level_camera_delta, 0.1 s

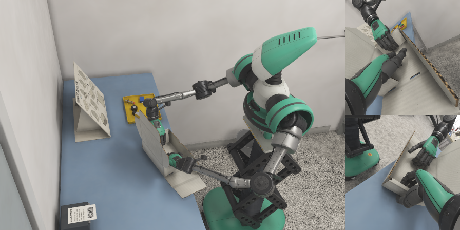R -32 1277 1392, -7 99 10, 48 12 -87, 36, tips 16 24 123, 21 73 125, 4 77 125, -13 77 122, -28 74 109. L 55 1305 1221, -10 97 21, 48 23 -85, 0, tips 64 -95 80, 23 -80 105, 5 -84 111, -13 -78 106, -32 -69 91. Base. Camera 2150, 2 62 79, 100 -3 0

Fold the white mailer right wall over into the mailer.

R497497503480500489495t500502500i500497500m500498501r500500500l500498500 L502510498499500497501t500500500i500501500m500504502r500500500l500500500 B500500500
